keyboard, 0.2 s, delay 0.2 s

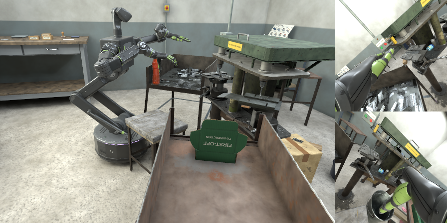R 8 346 1492, 42 91 2, 91 -42 6, 96, tips 15 -12 123, 21 106 124, 4 106 125, -13 107 122, -28 104 102. L 98 264 1882, 38 92 -5, -92 38 10, 30, tips 64 -99 76, 26 -139 102, 4 -149 107, -17 -141 102, -38 -119 90. Base. Camera 1253, 1 41 91, 100 -2 0

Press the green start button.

L> x30 thumb -12 13 12 index 1 19 12 middle 1 76 -27 ring 5 79 -6 little 10 56 5
